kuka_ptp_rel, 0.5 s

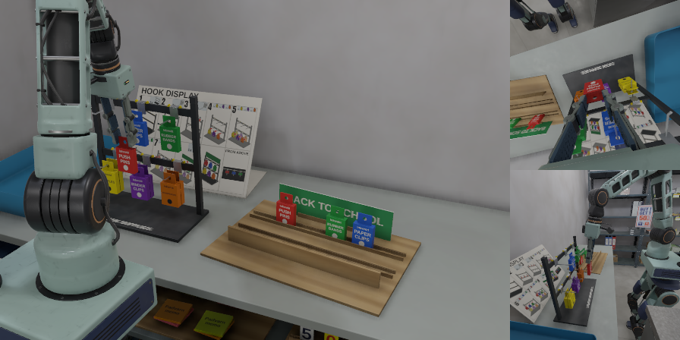R joints -22 15 13 105 -11 52 38, 454 240 269, 17 0 -99, -3 100 0, 34. Torso joints 428. Base. Camera -540 -628 780, 81 41 -43, 45 -89 -1

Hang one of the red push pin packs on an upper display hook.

PTP_REL {A1 -9.42, A2 7.38, A3 2.06, A4 -15.61, A5 -3.11, A6 9.99, A7 9.84}
GRIP(26.6)
